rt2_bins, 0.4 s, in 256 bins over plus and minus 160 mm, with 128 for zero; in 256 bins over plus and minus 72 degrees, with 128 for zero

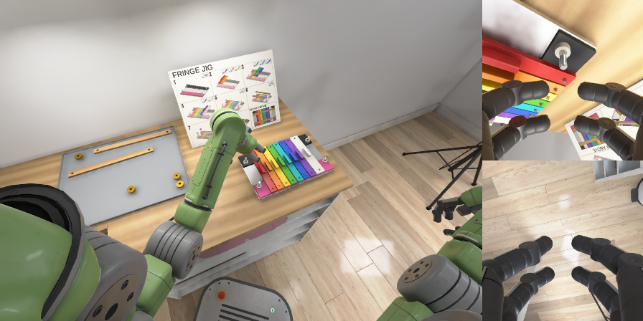R 423 -485 118, 0 0 -100, 91 42 0, 18, tips 18 -17 147, 18 17 146, -18 17 146, -18 -17 146. L 578 101 78, 46 -15 -87, 38 92 4, 24, tips 18 20 130, 18 -20 131, -18 -19 130, -18 19 130. Base. Camera 104 16 665, 58 14 -81, 24 -97 0

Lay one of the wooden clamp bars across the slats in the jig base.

0 128 128 128 128 128 128 218 128 128 128 128 128 128 128 128 128 128 128 128 128 128 131 128 128 128 192 128 134 134 128 121 133 128 122 133 128 135 134 128 128 128
